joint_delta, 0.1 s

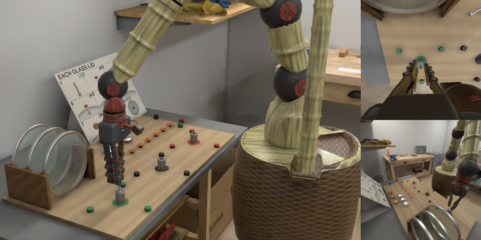R joints -28 17 31 97 0 35 38, 501 253 102, 0 0 -100, -17 -98 0, 18. Torso joints 253. Base. Camera -52 1391 772, 28 -89 -37, -95 -30 1

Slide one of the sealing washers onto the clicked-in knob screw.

R516465481512500543484520 B500500500
